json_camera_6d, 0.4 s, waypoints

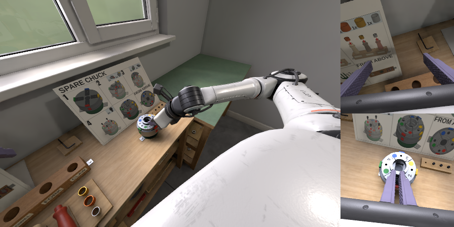R -82 37 518, -54 29 79, 54 -60 59, 9. L -511 148 291, -40 28 87, 72 -50 49, 128. Base. Camera 504, 0 -70 -71
{"right": {"position": [-0.082, 0.037, 0.518], "rotation": [-0.644, -0.747, -0.163, 0.543, -0.597, 0.590], "gripper": 0.009}, "left": {"position": [-0.511, 0.148, 0.291], "rotation": [-0.570, -0.821, 0.003, 0.717, -0.496, 0.490], "gripper": 0.128}, "base": [0.000, 0.000, 0.000]}

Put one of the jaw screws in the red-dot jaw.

{"right": {"position": [-0.082, 0.039, 0.519], "rotation": [-0.644, -0.748, -0.162, 0.546, -0.598, 0.587], "gripper": 0.024}, "left": {"position": [-0.511, 0.148, 0.291], "rotation": [-0.570, -0.821, 0.003, 0.717, -0.496, 0.490], "gripper": 0.128}, "base": [0.000, 0.000, 0.000]}
